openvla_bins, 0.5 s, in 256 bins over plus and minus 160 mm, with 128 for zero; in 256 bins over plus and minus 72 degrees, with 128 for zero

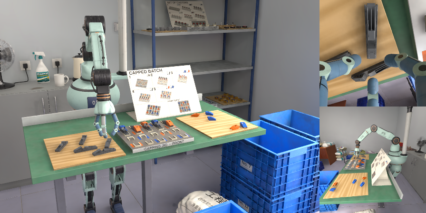R -239 121 1441, 6 99 12, 87 1 -50, 41, tips 0 -28 147, 25 14 147, -24 14 147. Base. Camera 603, -1 -96 -29

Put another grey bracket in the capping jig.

128 149 135 127 128 129 73 128 128 128 128 128 128 128 128 128 128 128 128
